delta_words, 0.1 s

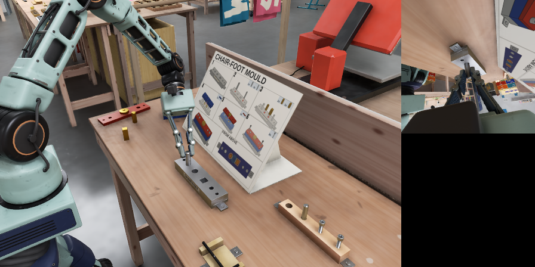R -64 554 795, 17 69 -70, 96 3 26, 15. Base. Camera 1506, -2 53 85, 100 4 0

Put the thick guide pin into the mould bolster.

R down 2 near 1 tipaway 1 open 11 B500500500
